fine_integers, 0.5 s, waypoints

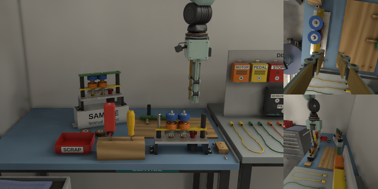R 715 56 193, -1 0 -100, 87 -49 -1, 41. Camera -236 840 563, 84 -47 -29, -49 -87 0
71483,5608,19336,-27059,-15820,66,4135

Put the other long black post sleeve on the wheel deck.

90581,4849,15596,-27105,-15852,-54,4135
